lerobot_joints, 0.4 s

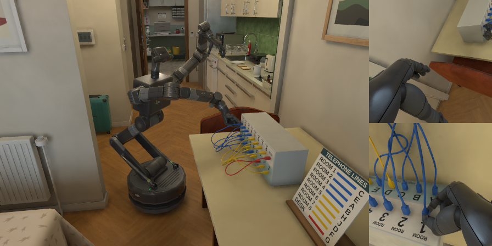R joints 116 7 -118 69 66 -58 -103, 741 -51 927, 99 -6 -11, -11 -7 -99, 0, tips 18 38 123, 16 58 125, 6 45 62, -10 43 56, -22 42 51. L joints 156 52 -84 87 101 -112 38, 399 299 1266, 0 0 -100, -100 0 0, 96, tips 15 12 123, 21 -106 124, 4 -106 125, -13 -107 122, -28 -104 102. Torso joints 176. Base. Camera 1210 -1424 1557, -49 77 -40, 85 53 -2
{"right_j1.pos": 116.5, "right_j2.pos": 7.0, "right_j3.pos": -117.6, "right_j4.pos": 69.3, "right_j5.pos": 66.1, "right_j6.pos": -57.9, "right_j7.pos": -102.7, "right_grip.pos": 0, "right_thumb_x.pos": 18.3, "right_thumb_y.pos": 38.3, "right_thumb_z.pos": 122.8, "right_index_x.pos": 16.2, "right_index_y.pos": 58.0, "right_index_z.pos": 124.7, "right_middle_x.pos": 6.4, "right_middle_y.pos": 45.2, "right_middle_z.pos": 62.4, "right_ring_x.pos": -9.9, "right_ring_y.pos": 43.1, "right_ring_z.pos": 56.2, "right_little_x.pos": -21.8, "right_little_y.pos": 42.0, "right_little_z.pos": 50.9, "left_j1.pos": 156.4, "left_j2.pos": 52.0, "left_j3.pos": -83.9, "left_j4.pos": 86.7, "left_j5.pos": 101.4, "left_j6.pos": -111.9, "left_j7.pos": 37.6, "left_grip.pos": 100, "left_thumb_x.pos": 15.0, "left_thumb_y.pos": 12.0, "left_thumb_z.pos": 123.1, "left_index_x.pos": 21.1, "left_index_y.pos": -105.7, "left_index_z.pos": 124.2, "left_middle_x.pos": 4.0, "left_middle_y.pos": -106.2, "left_middle_z.pos": 125.3, "left_ring_x.pos": -12.5, "left_ring_y.pos": -106.9, "left_ring_z.pos": 121.5, "left_little_x.pos": -28.1, "left_little_y.pos": -104.4, "left_little_z.pos": 102.2, "t1.pos": 175.6, "forward.pos": 0.0, "left.pos": 0.0, "turn_left.pos": 0.0}

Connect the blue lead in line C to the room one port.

{"right_j1.pos": 116.7, "right_j2.pos": 7.6, "right_j3.pos": -117.5, "right_j4.pos": 70.2, "right_j5.pos": 65.8, "right_j6.pos": -57.6, "right_j7.pos": -102.5, "right_grip.pos": 0, "right_thumb_x.pos": 19.8, "right_thumb_y.pos": 66.7, "right_thumb_z.pos": 109.6, "right_index_x.pos": 22.2, "right_index_y.pos": 28.3, "right_index_z.pos": 109.3, "right_middle_x.pos": 6.4, "right_middle_y.pos": 45.0, "right_middle_z.pos": 63.0, "right_ring_x.pos": -10.0, "right_ring_y.pos": 43.3, "right_ring_z.pos": 56.1, "right_little_x.pos": -21.3, "right_little_y.pos": 41.5, "right_little_z.pos": 51.3, "left_j1.pos": 156.4, "left_j2.pos": 52.0, "left_j3.pos": -83.9, "left_j4.pos": 86.6, "left_j5.pos": 101.4, "left_j6.pos": -111.9, "left_j7.pos": 37.6, "left_grip.pos": 100, "left_thumb_x.pos": 15.0, "left_thumb_y.pos": 12.0, "left_thumb_z.pos": 123.1, "left_index_x.pos": 21.1, "left_index_y.pos": -105.7, "left_index_z.pos": 124.2, "left_middle_x.pos": 4.0, "left_middle_y.pos": -106.2, "left_middle_z.pos": 125.3, "left_ring_x.pos": -12.5, "left_ring_y.pos": -106.9, "left_ring_z.pos": 121.5, "left_little_x.pos": -28.1, "left_little_y.pos": -104.4, "left_little_z.pos": 102.2, "t1.pos": 175.6, "forward.pos": 0.1, "left.pos": 0.0, "turn_left.pos": 0.1}
